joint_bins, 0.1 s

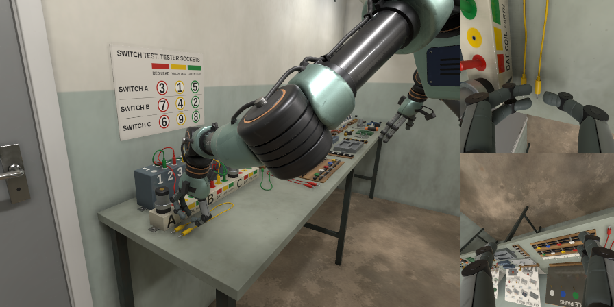R joints -3 11 138 1 -110 -92, 428 -292 223, 42 -15 -89, -6 98 -19, 126, tips 0 -75 146, 12 74 147, -12 74 147. L joints -12 52 92 44 -68 33, 412 534 44, 19 11 -97, -85 -48 -22, 14, tips 0 16 130, 12 -15 130, -12 -15 131. Torso joints 822. Base. Camera -226 696 420, 88 -39 -28, -40 -91 1

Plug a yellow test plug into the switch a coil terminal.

128 128 128 128 128 128 255 128 128 128 128 128 128 128 128 128 129 126 125 126 129 126 30 128 128 128 128 128 128 128 128 128 128 128 128 128
